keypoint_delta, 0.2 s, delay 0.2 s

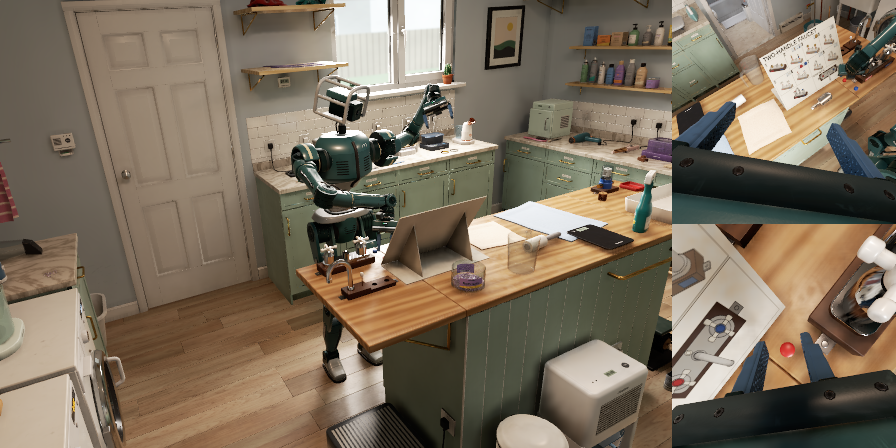R 153 882 1837, -13 87 -48, -97 -1 24, 40. L 465 432 2276, 2 57 -82, -90 36 23, 110. Base. Camera 1811, -2 38 93, 100 6 0

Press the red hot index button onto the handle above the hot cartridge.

R501531501500500501500500501 L500500500 B500500500
